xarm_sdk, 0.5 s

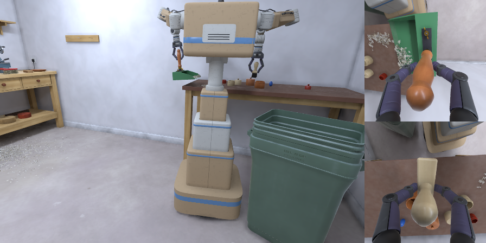R 291 -312 1011, 1 0 -100, 26 97 1, 29, tips 0 -22 146, 0 24 145. L 469 335 1091, -3 -18 -98, 16 97 -18, 25, tips 0 21 146, 0 -21 147. Base. Camera -1402 14 1116, 94 14 -32, 16 -99 2
right.set_servo_cartesian([291.3, -311.5, 1010.7, 179.7, 0.4, 165.1])
right.set_gripper_position(196)
right.move_thumb(0.0, -22.1, 146.1)
right.move_index(0.0, 23.6, 145.1)
left.set_servo_cartesian([468.7, 335.0, 1090.6, -169.8, 0.0, 170.5])
left.set_gripper_position(166)
left.move_thumb(0.0, 20.5, 145.6)
left.move_index(0.0, -20.7, 146.8)
base.move(0.0, 0.0, 0.0)

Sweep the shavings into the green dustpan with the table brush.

right.set_servo_cartesian([291.1, -312.2, 1010.8, 179.6, 0.3, 165.1])
right.set_gripper_position(95)
right.move_thumb(0.0, 5.9, 133.2)
right.move_index(0.0, -16.5, 123.1)
left.set_servo_cartesian([468.0, 322.6, 1092.8, -169.1, -0.2, 170.0])
left.set_gripper_position(66)
left.move_thumb(0.0, -5.1, 134.8)
left.move_index(0.0, 22.2, 118.9)
base.move(3.0, 8.3, 0.3)
